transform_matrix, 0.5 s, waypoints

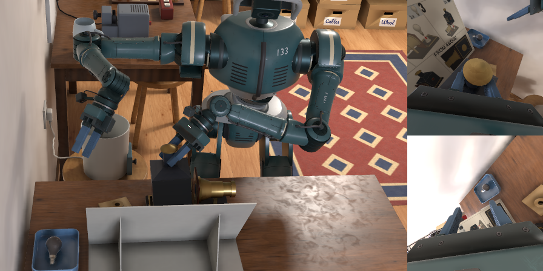R 471 -510 259, 58 -39 -71, -67 26 -69, 64. L 421 -276 208, 45 -66 -60, -86 -50 -10, 36. Base. Camera 1919 -302 1314, -82 7 -56, 3 100 8
right matrix: -0.459 -0.671 0.582 0.471 -0.882 0.263 -0.392 -0.510 0.110 -0.693 -0.712 0.259; gripper: 0.064
left matrix: 0.231 -0.863 0.450 0.421 -0.561 -0.496 -0.663 -0.276 0.795 -0.099 -0.599 0.208; gripper: 0.036
base: 0.000 0.000 0.000

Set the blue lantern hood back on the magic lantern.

left matrix: 0.230 -0.862 0.451 0.415 -0.562 -0.496 -0.662 -0.282 0.794 -0.101 -0.599 0.195; gripper: 0.030
